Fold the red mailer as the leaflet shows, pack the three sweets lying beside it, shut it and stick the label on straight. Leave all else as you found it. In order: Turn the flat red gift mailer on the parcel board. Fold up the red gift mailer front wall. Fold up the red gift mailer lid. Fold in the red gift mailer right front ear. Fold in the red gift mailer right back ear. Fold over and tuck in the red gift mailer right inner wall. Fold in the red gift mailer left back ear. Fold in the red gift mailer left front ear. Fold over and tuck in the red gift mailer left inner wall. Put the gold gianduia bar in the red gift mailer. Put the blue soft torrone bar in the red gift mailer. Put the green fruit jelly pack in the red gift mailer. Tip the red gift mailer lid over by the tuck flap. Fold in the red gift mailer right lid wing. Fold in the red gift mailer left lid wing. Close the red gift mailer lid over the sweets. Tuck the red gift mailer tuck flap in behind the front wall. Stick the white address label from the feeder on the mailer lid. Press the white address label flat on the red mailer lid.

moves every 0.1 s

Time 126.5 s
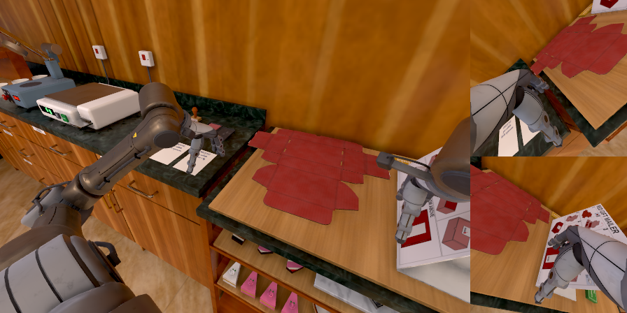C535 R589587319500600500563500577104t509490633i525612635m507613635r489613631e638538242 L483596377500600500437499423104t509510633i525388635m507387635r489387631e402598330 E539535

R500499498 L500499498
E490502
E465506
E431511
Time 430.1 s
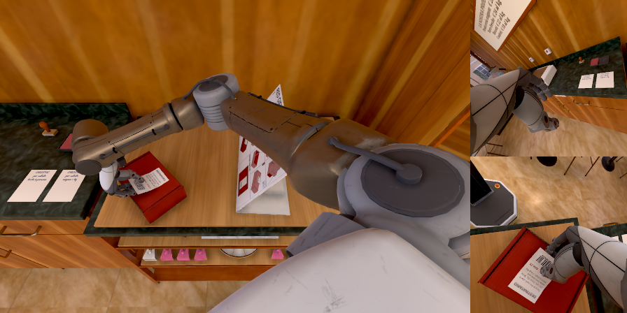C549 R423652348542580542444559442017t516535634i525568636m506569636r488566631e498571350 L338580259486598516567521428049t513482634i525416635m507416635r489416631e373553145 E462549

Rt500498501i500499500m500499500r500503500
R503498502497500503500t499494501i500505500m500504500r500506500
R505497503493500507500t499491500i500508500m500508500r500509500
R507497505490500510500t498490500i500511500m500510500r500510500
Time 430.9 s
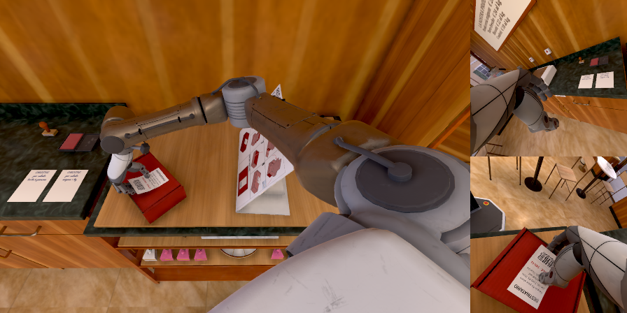C549 R425651350522595522434531432042t514522635i525579636m507580636r488580631e512575356 L338580259486598516567521428049t513482634i525416635m507416635r489416631e373553145 E462549

R505501504490500510500
R506501504489500510500
R506501505489501510500
R506502504490501510500
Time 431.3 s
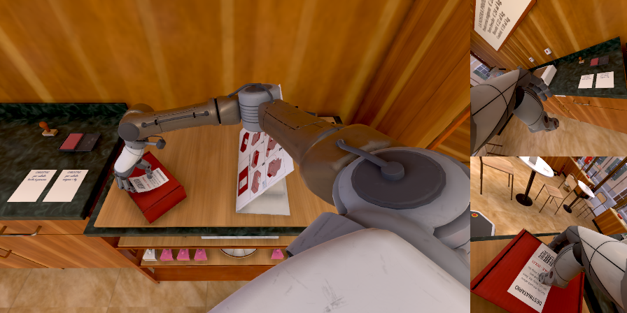C549 R426652351507600507430510429042t514522634i525579636m507580636r488580631e521580358 L338580259486598516567521428049t513482634i525416635m507416635r489416631e373553145 E462549

R505503503490500511500
R503503501491500509500
R503503500493500506500
R502502499496500504500
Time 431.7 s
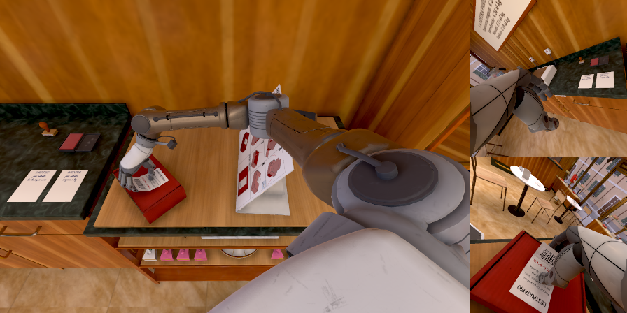C549 R426654351495600495430493429042t514522634i525579636m507580636r488580631e527586357 L338580259486598516567521428049t513482634i525416635m507416635r489416631e372553145 E462549

R503503499498500502500
hold
Rt500501500
hold
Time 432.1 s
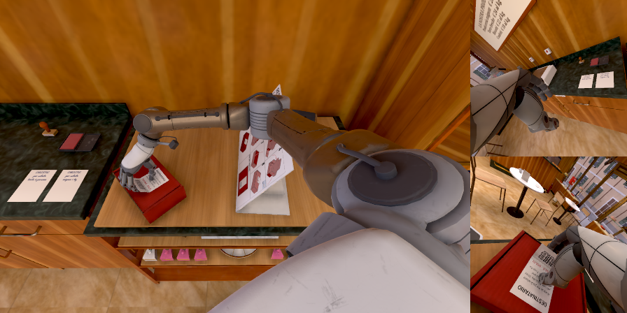C549 R426654352494600495430492429042t514521634i525579636m507580636r488580631e528587357 L338580259486598516567521428049t513482634i525416635m507416635r489416631e372553145 E462549

hold
R502502498t500501500
R500498497501500499500
R498495496502500498500
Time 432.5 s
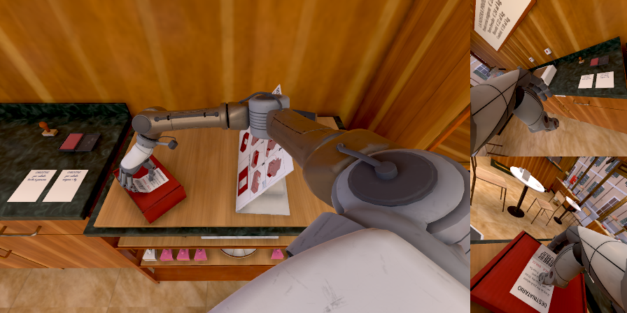C549 R426653351496600496430494429041t514522634i525579636m507580636r488580631e527586357 L338580259486598516567521428049t513482634i525416635m507416635r489416631e372553145 E462549

R493493491502500498500e489493500
R489495487502500498500e484493499
R490494488502500498500
R494494492502500498500
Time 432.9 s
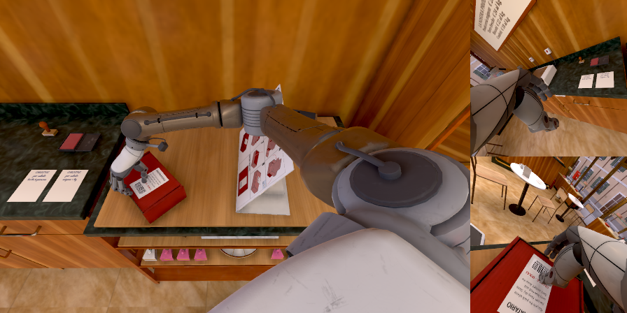C549 R422652347499600498430498428041t514522634i525579636m507580636r488580631e523583357 L338580259486598516567521428049t513482634i525416635m507416635r489416631e373553145 E462549

R502496500503500498500t500499500
R508499506504500497500
R511505508503500497500
R510510508503500497500
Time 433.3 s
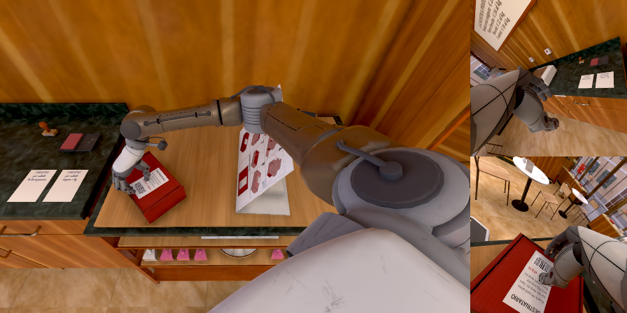C549 R424652349503600503430505428042t514522634i525579636m507580636r488580631e522582357 L338580259486598516566521428049t513482634i525416635m507416635r489416631e372553145 E462549

R506511505
R503508501
R502503499498500502500
R503502500497500503500i500501500
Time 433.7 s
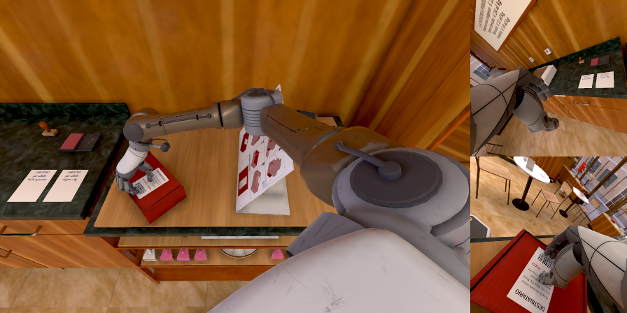C549 R425655350503600503430504428041t514522634i524578635m506579635r488580631e523583357 L338580259486598516567521428049t513482634i525416635m507416635r489416631e373553145 E462549

R503501501496500504500m500501500
R503500501496500504500
R502499501
R502497501
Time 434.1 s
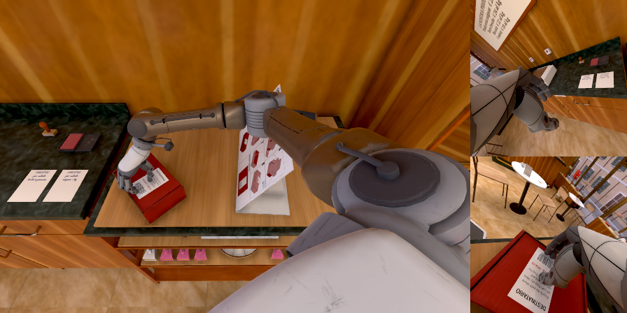C549 R425654350499600499430498428041t514522634i525580635m506580635r488580631e525585357 L338580259486598516567521428049t513482634i525416635m507416635r489416631e372553145 E462549

R505495503
R508494505
R510497506
R509502507
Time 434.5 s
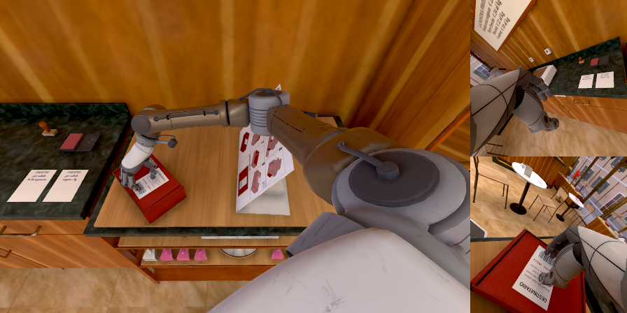C549 R428653353499600499430498428042t514522634i525580635m506580635r488580631e527584358 L338580259486598516567521428049t513482634i525416635m507416635r489416631e373553145 E462549

R506504504
R503505501
R501503500501500499500
R500503499503500497500
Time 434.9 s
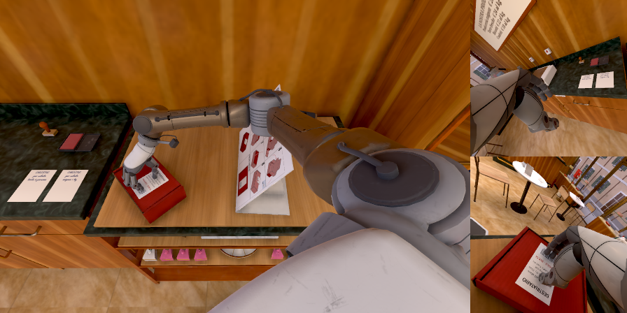C549 R428655354500600500430500428042t514522634i525580635m506580635r488580631e527584358 L337580259486598516567521428049t513482634i525416635m507416635r489416631e372553145 E462549

R500503499504500496500
R501502499504500496500
R501499500t500501500
R503496501
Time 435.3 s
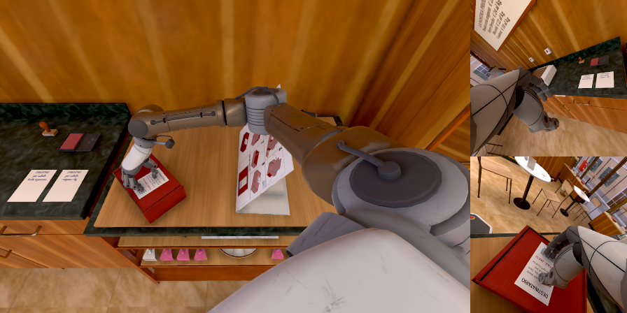C549 R428655353504600504430506429042t514521634i525580635m506580635r488580631e525583358 L337580259486598516567521428049t513482634i525416635m507416635r489416631e372553145 E462549

R505493503e501492503
R508492505e504493503
R510497506e504499501
R509504506e501501500
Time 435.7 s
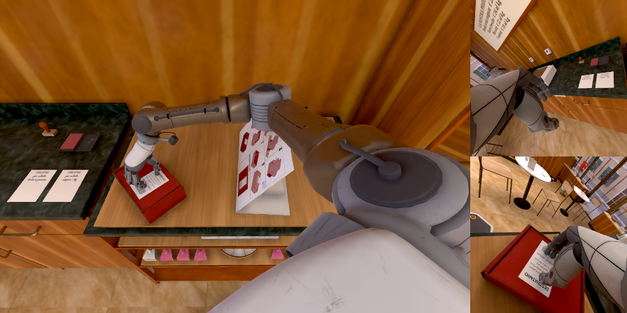C549 R431653356504600504430506429042t514522634i525580635m506580635r488580631e528581359 L338580259486598516567521428049t513482634i525416635m507416635r489416631e372553145 E462549

R506507505e498503499
R503506502
R502503500499500502500
R502503501497500503500
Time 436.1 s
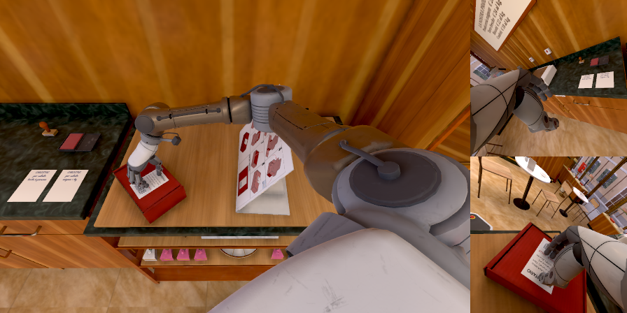C549 R431655357503600503430505429041t514522634i525579635m506579635r488580631e529582359 L337580259486598516567521428049t513482634i525416635m507416635r489416631e372553145 E462549

R503502501496500504500
R503501501496500504500
R502500501
R502497500t500499500
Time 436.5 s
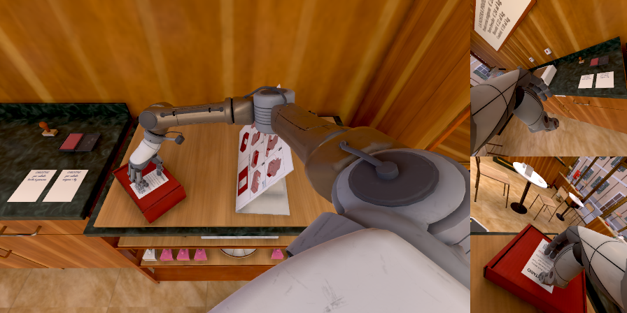C549 R432654357499600499430498429041t514523634i525580635m506580635r488580631e530583359 L337580259486598516567521428049t513482634i525416635m507416635r489416631e372553145 E462549

R501490499
R501481498500500500500
R501474498
R500470498501500499500
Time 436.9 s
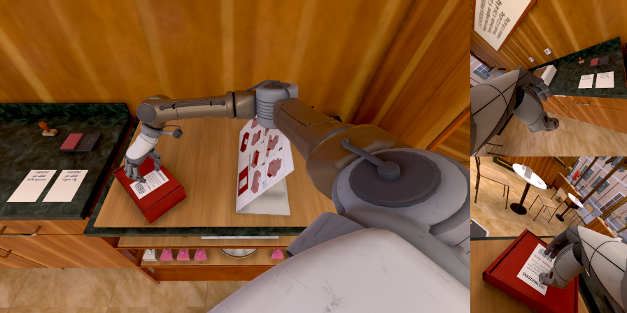C549 R432646357499600499430499429042t514522634i525580635m506580635r488580631e532580360 L338580259486598516567521428049t513482634i525416635m507416635r489416631e373553145 E462549

R500469498
R500471498501500499500
R501482499
hold
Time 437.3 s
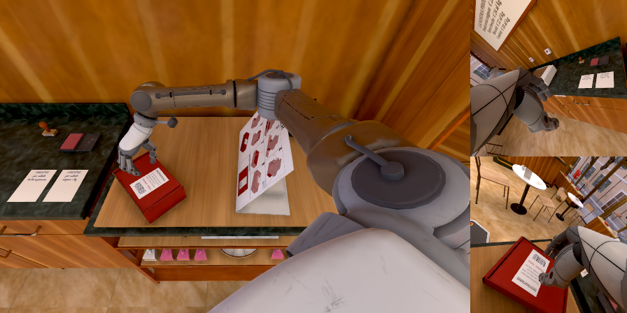C549 R431637356500600500430500429042t514521634i525580635m506580635r488580631e532574362 L338580259486598516567521428049t513482634i525416635m507416635r489416631e373553145 E462549

hold
hold
R506485491t499496500i500504500m500504500r500504500e504490503
R511470483t499493500i500508500m500507500r500508500
R514463480t498490500i500510500m500510500r500510500
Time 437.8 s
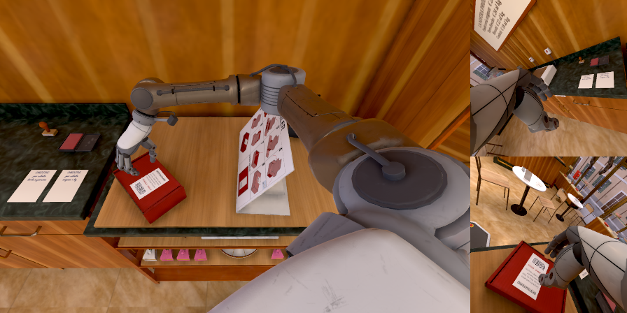C549 R433631353500600501430501429049t513518634i525584635m507584635r488584631e535571363 L338581259486598516567521428049t513482634i525416635m507416635r489416631e373553145 E462549

R514464479r500508500
R513464479i500504500r500504500
R512468481
R508480489m500501500
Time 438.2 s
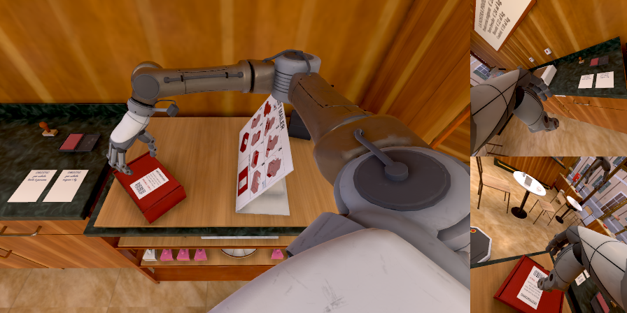C549 R438616344500600501430501429064t512511634i525591635m507591635r488592631e541564365 L337580259486598516567521428049t513482634i525416635m507416635r489416631e372553145 E462549

hold
R502499500
hold
hold
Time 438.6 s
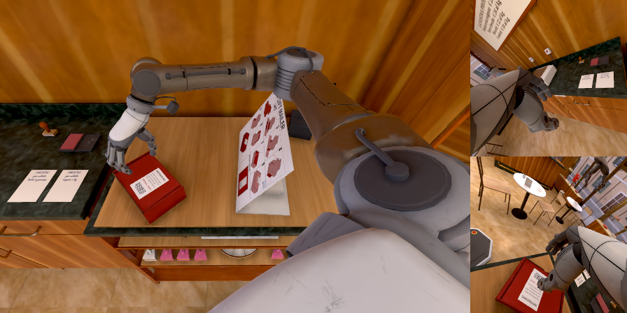C549 R439614343500600500430500429064t512511634i525591635m507591635r488592631e542563365 L337581259486598516567521428049t513482634i525416635m507416635r489416631e373553145 E462549

hold
hold
hold
hold
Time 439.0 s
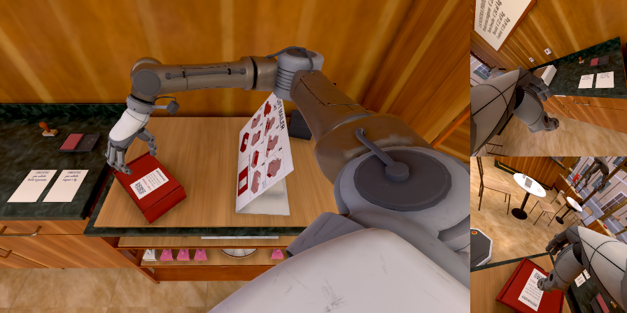C549 R439614343500600500430500429064t512511634i525591635m507591635r488592631e541563365 L337581259486598516567521428049t513482634i525416635m507416635r489416631e372553145 E462549

hold
hold
hold
hold
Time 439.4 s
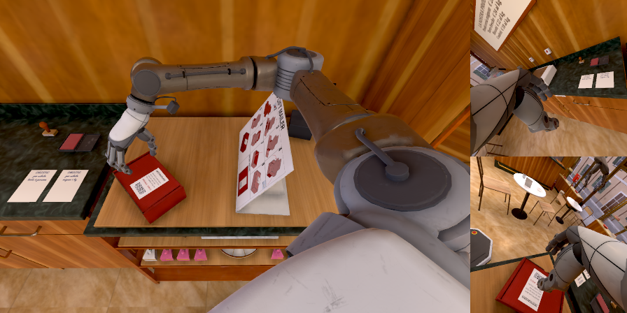C549 R439614343500600500430500429064t512511634i525591635m507591635r488592631e542563365 L337581259486598516567521428049t513482634i525416635m507416635r489416631e372553145 E462549

done
